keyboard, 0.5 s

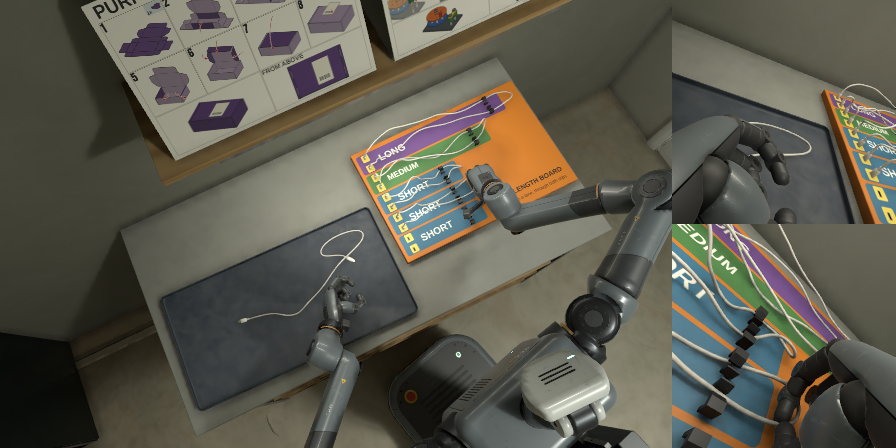R 332 1477 547, 16 99 5, -28 -1 96, 0, tips 18 37 108, 24 51 110, 6 45 64, -14 43 56. L -18 1425 243, 73 53 44, 61 -19 -77, 10, tips 17 -28 107, 26 -64 109, 6 -44 75, -13 -40 67. Base. Camera 1508, -5 96 29, 100 5 0

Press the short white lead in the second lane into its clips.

R> a2 f5 s1 i1 q2 l4
